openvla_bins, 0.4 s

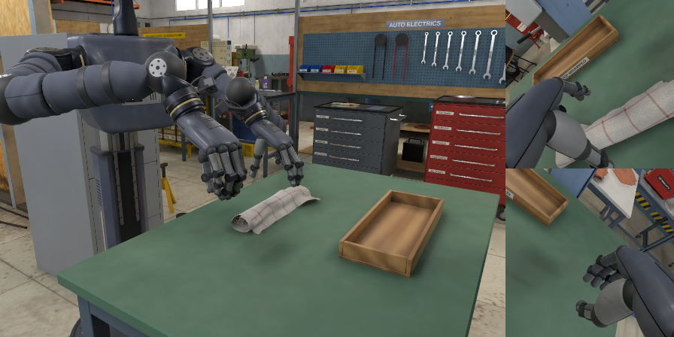R -55 34 689, 0 96 28, 84 15 -52, 29, tips 14 25 124, 21 69 125, 4 69 125, -13 69 122, -27 71 110. L 50 20 935, 0 96 28, -84 -15 52, 96, tips 15 12 123, 24 -105 125, 6 -105 126, -11 -40 70, -22 -38 67. Base. Camera 1227, 0 -96 -28

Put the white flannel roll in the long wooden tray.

128 128 128 128 128 128 76 128 128 128 128 128 128 128 128 128 128 128 128 128 128 128 128 130 129 128 128 128 248 128 122 129 128 133 130 128 131 128 128 128 126 128 128 128 128 128 128
